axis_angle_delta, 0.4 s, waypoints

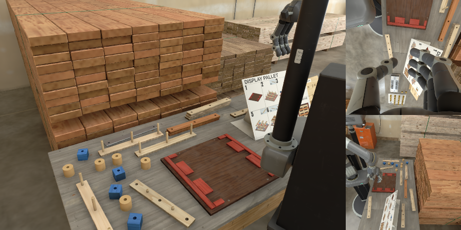R 305 284 453, 0 0 -100, 26 97 0, 28, tips 0 -27 176, 30 25 178, 0 25 178, -30 25 178. Base. Camera -709 7 701, 67 57 -48, 65 -76 0

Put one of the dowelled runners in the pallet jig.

position: -0.1 0.0 0.0; rotation: -0.06 -1.00 0.01 0.1; gripper: 2.8; thumb: 0.0 0.0 0.0; index: 0.0 0.1 0.0; middle: 0.0 0.1 0.0; ring: 0.0 0.0 0.0
base: -10.9 0.0 0.2
